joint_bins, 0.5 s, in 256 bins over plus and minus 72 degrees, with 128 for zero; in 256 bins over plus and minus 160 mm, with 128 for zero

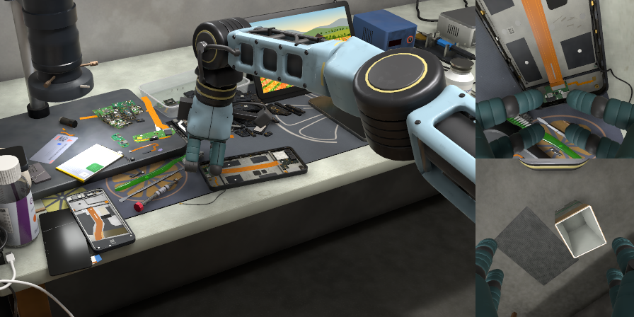R joints 91 18 -84 100 92 -96 -8, 411 3 60, 0 0 -100, 0 100 0, 112, tips 19 -66 131, 19 66 131, -19 66 131, -19 -66 131. L joints 96 32 109 32 -119 -75 -42, 450 696 8, -4 17 -98, -95 -30 -1, 18, tips 18 17 109, 19 -17 109, -19 -17 109, -19 17 109. Torso joints 505. Camera -311 407 555, 81 24 -54, 29 -96 1

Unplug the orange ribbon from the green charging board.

128 128 128 128 128 128 128 255 128 128 128 128 128 128 128 128 128 128 128 128 127 127 129 130 129 130 127 42 128 128 128 128 128 128 128 128 128 128 128 128 128
